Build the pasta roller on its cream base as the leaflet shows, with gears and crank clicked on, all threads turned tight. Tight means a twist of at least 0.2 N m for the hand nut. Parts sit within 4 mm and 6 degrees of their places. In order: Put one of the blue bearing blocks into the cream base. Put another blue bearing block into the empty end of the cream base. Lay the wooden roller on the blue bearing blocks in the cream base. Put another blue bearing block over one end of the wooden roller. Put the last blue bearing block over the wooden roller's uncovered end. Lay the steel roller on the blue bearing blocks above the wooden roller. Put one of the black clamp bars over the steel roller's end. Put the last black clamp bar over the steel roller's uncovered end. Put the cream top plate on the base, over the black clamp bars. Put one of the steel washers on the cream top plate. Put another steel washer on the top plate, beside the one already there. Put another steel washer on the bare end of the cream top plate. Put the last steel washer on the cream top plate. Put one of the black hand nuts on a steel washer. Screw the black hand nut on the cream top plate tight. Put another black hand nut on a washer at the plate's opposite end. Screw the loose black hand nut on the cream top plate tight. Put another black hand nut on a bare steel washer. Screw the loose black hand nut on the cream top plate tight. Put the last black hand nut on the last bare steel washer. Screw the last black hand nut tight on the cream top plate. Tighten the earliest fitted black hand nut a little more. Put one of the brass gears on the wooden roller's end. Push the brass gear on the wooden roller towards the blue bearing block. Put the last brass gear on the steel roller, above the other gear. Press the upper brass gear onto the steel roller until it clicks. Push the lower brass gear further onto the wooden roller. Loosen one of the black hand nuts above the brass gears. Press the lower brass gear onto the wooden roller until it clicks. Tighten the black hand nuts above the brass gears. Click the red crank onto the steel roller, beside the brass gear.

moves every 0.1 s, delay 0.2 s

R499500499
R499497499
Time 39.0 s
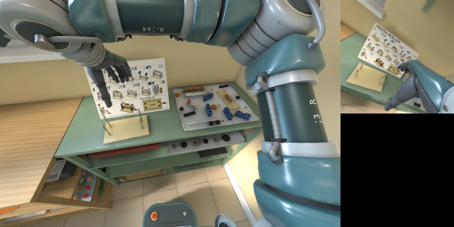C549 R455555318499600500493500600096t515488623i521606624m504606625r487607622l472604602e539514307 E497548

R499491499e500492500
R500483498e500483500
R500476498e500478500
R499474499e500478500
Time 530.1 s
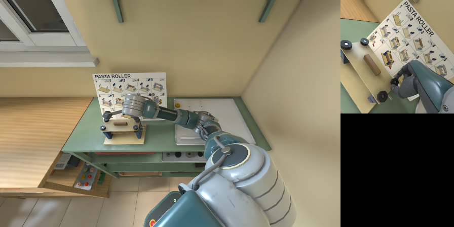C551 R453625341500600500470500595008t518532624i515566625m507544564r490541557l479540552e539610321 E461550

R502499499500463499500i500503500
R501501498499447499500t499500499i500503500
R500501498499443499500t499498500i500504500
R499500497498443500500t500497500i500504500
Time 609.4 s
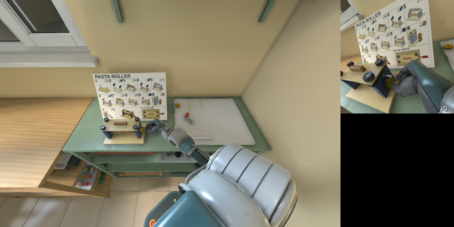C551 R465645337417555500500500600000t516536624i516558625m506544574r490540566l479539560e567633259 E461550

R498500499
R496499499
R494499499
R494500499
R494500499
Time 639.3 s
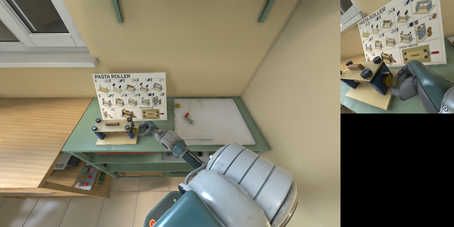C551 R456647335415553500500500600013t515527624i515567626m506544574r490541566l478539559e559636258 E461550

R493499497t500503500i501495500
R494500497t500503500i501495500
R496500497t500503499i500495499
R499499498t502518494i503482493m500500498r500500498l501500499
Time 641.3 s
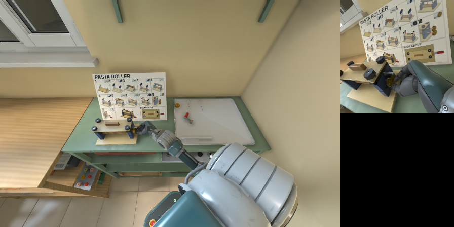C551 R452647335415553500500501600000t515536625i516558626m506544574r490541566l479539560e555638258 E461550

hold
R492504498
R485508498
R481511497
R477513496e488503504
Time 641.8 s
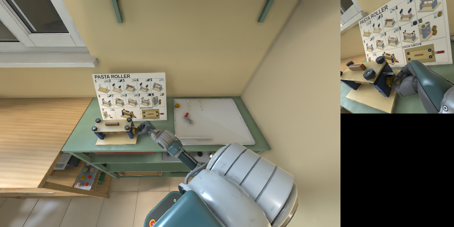C551 R451648336415553501501500600000t515536625i516556625m506544574r490541566l479539560e553638258 E461550

R477512496i499505502e492502506
Ri499507503
Rt499500499i498509503
Ri498510504
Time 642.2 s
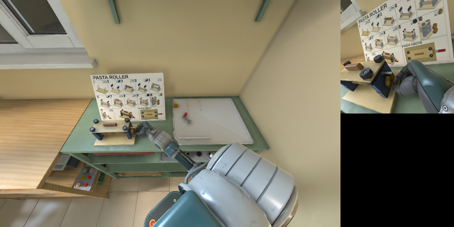C551 R447650337415553502502499600000t515536625i517552623m506544574r490541566l479539560e549639259 E461550

Ri498512504
R494501495i498512504
R510494495t501500501i498514504
R515492498
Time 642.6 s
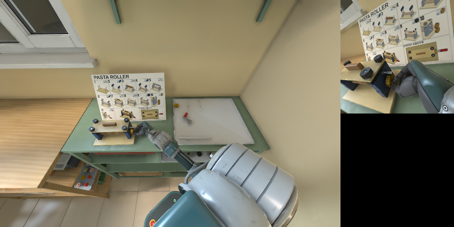C551 R447650336415553501501500600000t514536624i516554625m506544574r490541566l479539560e549639259 E461550

R511494500i500502500
Ri501494498
Ri501493498
hold
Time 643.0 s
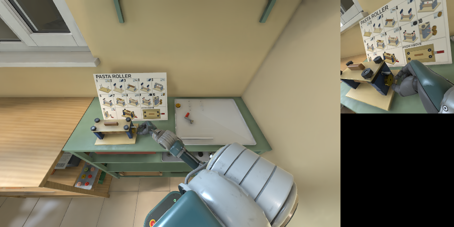C551 R453647335415553500500500600003t515536625i515564627m506544574r490541566l479539560e557637259 E461550

hold
hold
R501500499
hold
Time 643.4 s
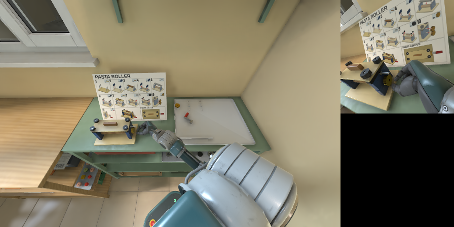C551 R453647335415553500500500600000t515536625i516558626m506544574r490541566l479539560e557637259 E461550

hold
hold
R495496500t500497500i500502500
R491494501t500492500i499508500
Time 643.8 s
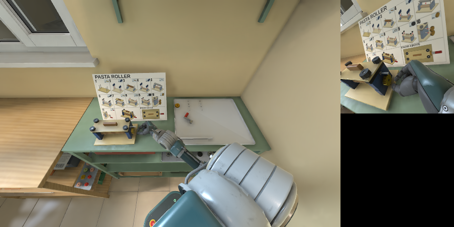C551 R454647335415553500500501600000t515536625i516558626m506544574r490541566l479539560e558637259 E461550

R493495501t500487500i499513500
R497498500t500485500i499515500
R496499499
R492500498
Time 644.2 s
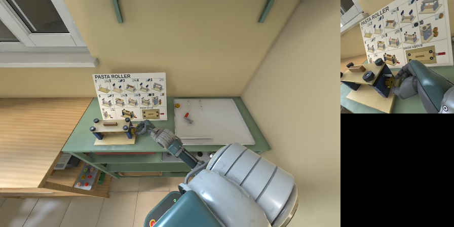C551 R451646336415553500500501600014t515526625i515568626m506544574r490541566l479539560e555638260 E461550

R490500498
R491499499
R494499499
hold
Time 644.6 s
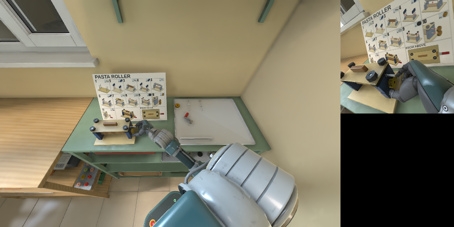C551 R448646336415553500500501600026t515518625i515576626m506544574r490541566l479539560e553639260 E461550

R500500499
hold
Rt500505500i500495500
Rt500508500i500493500
hold
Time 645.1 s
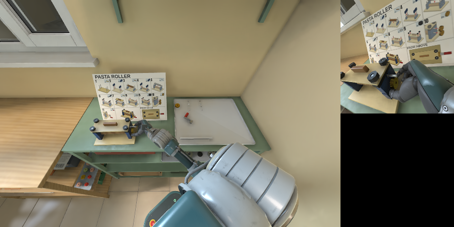C551 R447646336415553500500501600026t515518625i515575626m506544574r490541566l479539560e551639260 E461550

Rt500506500i500494500
Rt500505499i501493499
Rt501513496i502485496m500500497r500500498l500500498
Rt501519494i503480494r500500497
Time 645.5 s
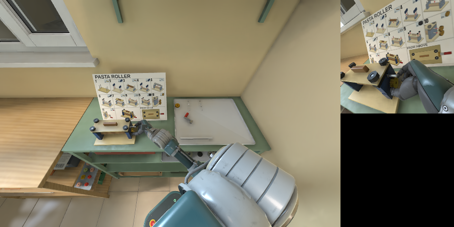C551 R447646336415553500500501600016t515525625i515569626m506544574r490541566l479539560e551639260 E461550

Ri502482494m500500497l501500497
Rt502520494i503480493m500500497r500500497
Rm500500497r500500497l501501498
Rt501521493i503479493m500500497l500500498
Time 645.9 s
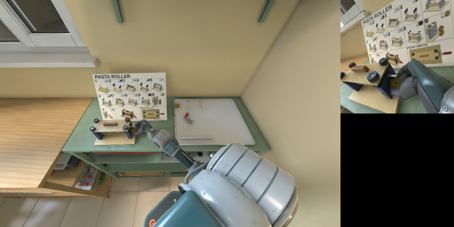C551 R447646336415553500500501600014t515526624i515568625m507544571r490541563l479539557e551639260 E461550

Rm500500497r500500497l500500498
R501499499t502522493i503479493m500500497l500500498
R502499498500501500500m500500497r499501497l500501498
R502499497500508500500e491503485
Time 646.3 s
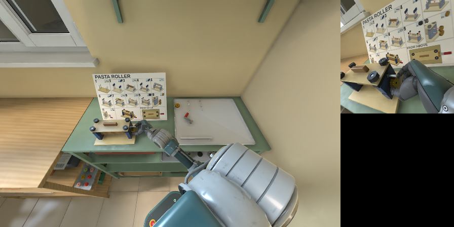C551 R447646336415553500500501600014t515526624i515567625m507544567r491540560l479540554e551639260 E461550

R501499497500514500500m500501498l500501498e481505473
R500498497501511500500m500501498r500501498e487503481
R502499498
R503500500
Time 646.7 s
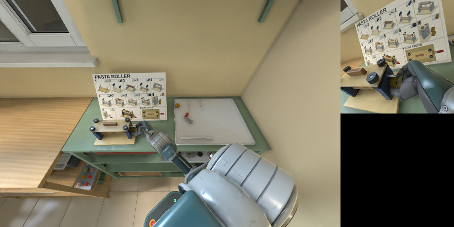C551 R448646336416553510513501599014t515526624i515567625m507545564r490541557l478541552e547640254 E461550

R503500500500498501500
R502500500500492500500
R501500501500487499500
R499500501500490500500
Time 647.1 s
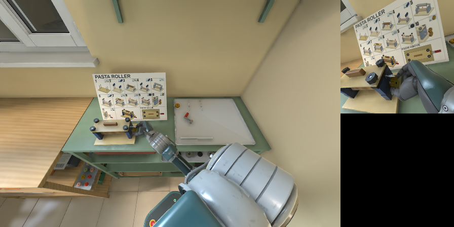C551 R449646336416553510512500599015t515526624i515567625m507545563r490542556l478541551e548640254 E461550

R497500499
R496499497500499500500
hold
hold
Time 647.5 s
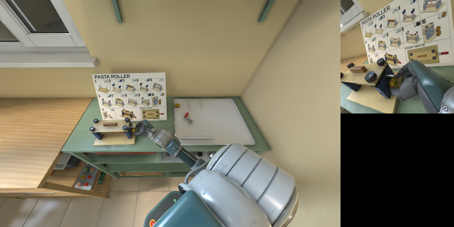C551 R448646336415553500500500600015t515526624i515567625m507545563r490542556l478541551e555637263 E461550

hold
hold
R498500499
R496500499
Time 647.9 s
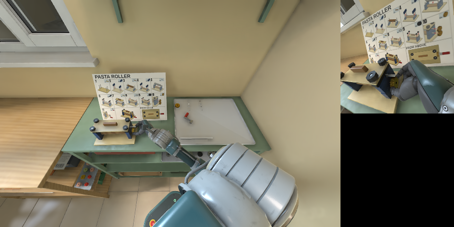C551 R448646336415553500500500600015t515526624i515567625m507545563r490542556l478541551e555637264 E461550

R495499499
R495499499e499500504
R497500499
R500500499
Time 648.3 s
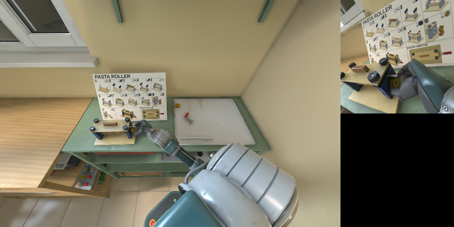C551 R446646336415553500500501600015t515526624i515567625m507545563r490542556l478541551e554638264 E461550

hold
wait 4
Rt502519494i503482494r500501500
Rt501508498i501492498
Rt500499500i500501500r500499500
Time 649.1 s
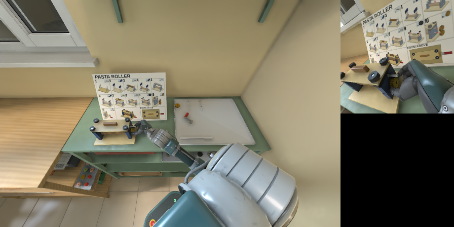C551 R446646336415553500500500600015t515526624i515567625m507545563r490542556l478541551e554638265 E461550

Rt500499500r500499500
Rt500498500i500501500
Rt500498500i500502500
Rt500496500i500504500m500500501
Rt500495500i500505500m500499505r500499502l500499504
Rt500495500i500503500m500498507r500499506l500499503
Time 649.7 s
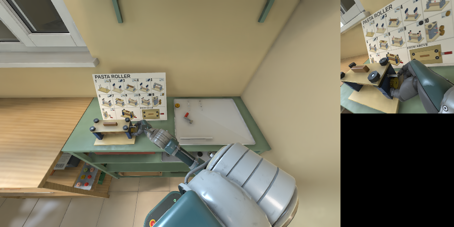C551 R446646336415553500500500600019t515524624i515570625m507545563r490541556l478541551e554638265 E461550

Rt500496500m500498508r500499505l501498504
Rm500500506l501499504
R507500498t500499500r500500502l501499504
R516500497t500502500i500499500m500501502r500500504l500500503
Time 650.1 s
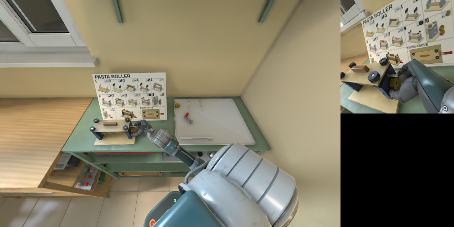C551 R446646336415553500500501600025t515519624i515574625m507543570r490540561l478540555e554638265 E461550

R515500493t500508500i500493500l500500502
R507501489t500507500
R500501489t501517497i502483496m500500499r500500499l500500499
R496500491t500501500i500498500m500500501r500500501l500500501
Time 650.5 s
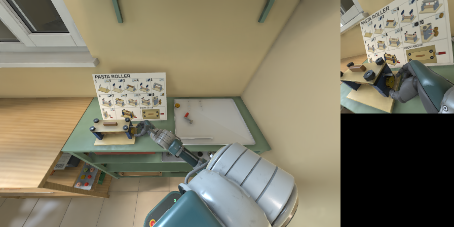C551 R451646335415553500500500600023t515520624i515572625m507544574r490540565l479539559e559636263 E461550

R497500494t500501501i499499501l500500501
Rt500500501i499501501r500500501l500500501
Rt502524492i503477491m500500498r500501498l500500498
R499500499t500501500i499500500m499500500r499500500l500500499
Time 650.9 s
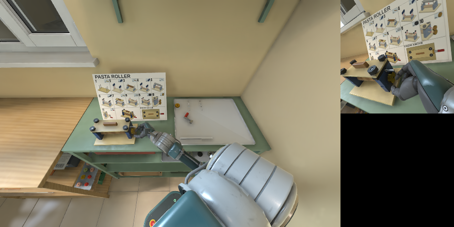C551 R451646332415553500500500600011t515528624i516564625m507544574r490540566l479539560e558637260 E461550

Ri499507502r500500501
hold
hold
hold
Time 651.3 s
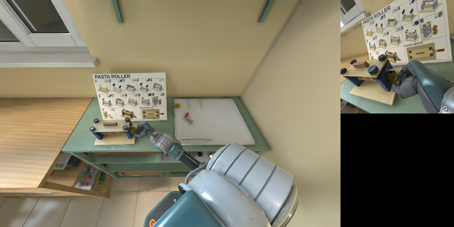C551 R451646331415553500500500600003t515534623i516560624m506544574r490540566l478539559e558637260 E461550

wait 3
R499500499
R498500499
R497500499
R497500499
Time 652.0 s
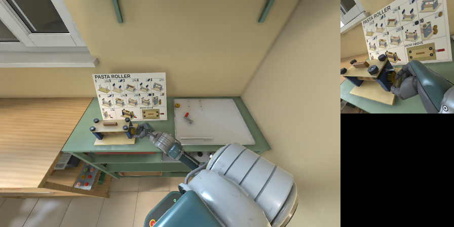C551 R450646331415553500500500600010t515529624i515564625m506544574r490540566l478539559e558637260 E461550

R496500499
R496500499
R500500499
hold
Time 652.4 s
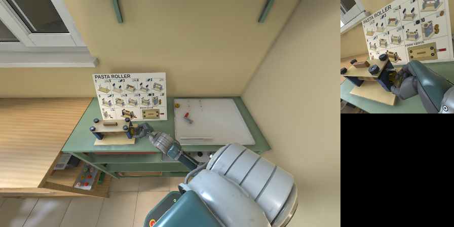C551 R449647332415553500500500600009t515529624i515564625m506544574r490540566l478539559e557637260 E461550

hold
hold
hold
hold
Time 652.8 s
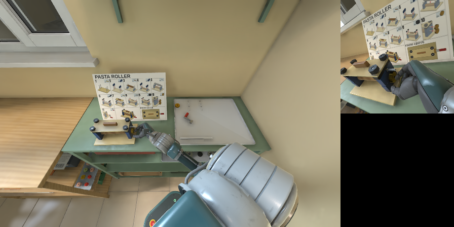C551 R449647332415553500500500600010t515529624i515564625m506544574r490540566l478539559e557637260 E461550

R492504498
R485509498
R480512497
R477514497i499504501
R478510496i499505502
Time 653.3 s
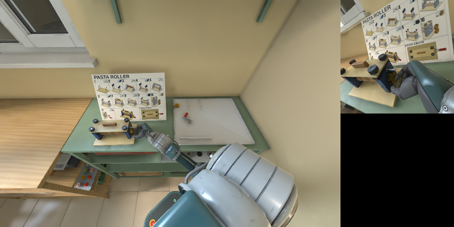C551 R447648332415553501501500600008t515529624i516561624m506544574r490540566l478539559e553638260 E461550

Ri499506503
Ri499506503
Ri499507503
hold
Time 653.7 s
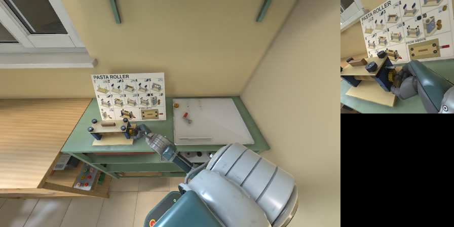C551 R444651332416554502502500600008t515529624i515562624m506544574r490540566l478539559e549639258 E461550

R495499497i499506502
R511490497i499506501
R520484499i500501500
R514488500i500498499
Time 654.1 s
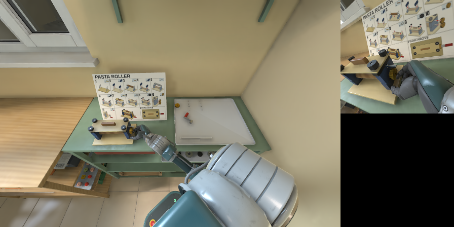C551 R445650331416554501501501600012t515529624i514569627m506544574r490540566l478539559e551639258 E461550

R505497499i501496499
Ri501496499
Ri500497499
hold
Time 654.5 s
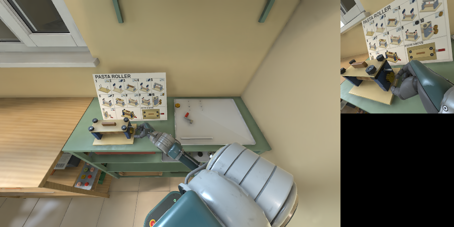C551 R450647332415553500500500600011t515529624i515567626m506544574r490540566l478539559e558637260 E461550

hold
hold
R501500499
hold
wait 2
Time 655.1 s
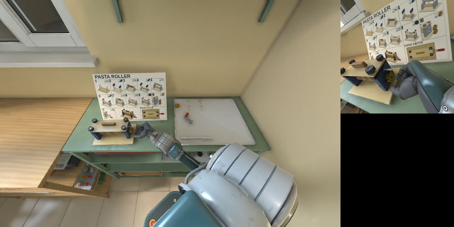C551 R451647332415553500500500600010t515529624i515565625m506544574r490540566l478539559e558637260 E461550

R499494507500499498500t500498500i500502500
R499488513500497497500
R497483512i500501500
R494481505501499499500
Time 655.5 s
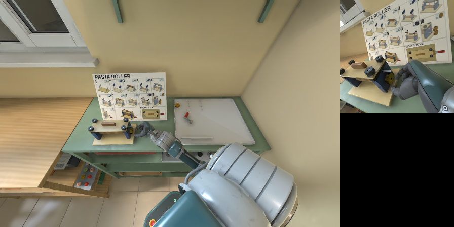C551 R451645334416555499499500600011t515528624i515566625m506544574r490540566l478539559e558637262 E461550

R490482501e492501513
R488485499
R493492499
R498497499
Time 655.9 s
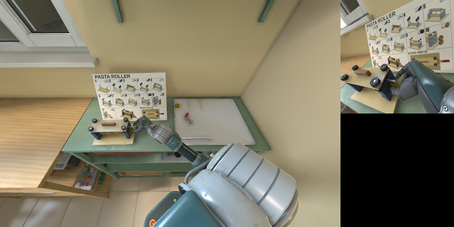C551 R448638336417556498497500600013t515527624i515566625m506544574r490540566l478539559e556636270 E461550

hold
hold
R498499498t500503500i500498500
R498498497t500505500i500496500
Ri500496500
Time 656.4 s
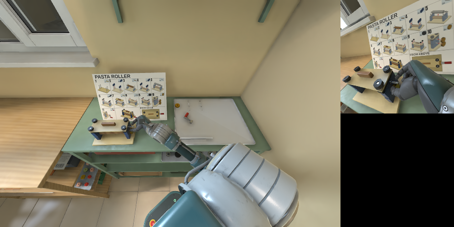C551 R446636336417556498497500600013t515527624i515566625m506544574r490540566l478539559e554637271 E461550

R499499498t500504500i500496500
Rt500504500i500496500
Rt500504500i500495500
R500500499t500504500i501495500
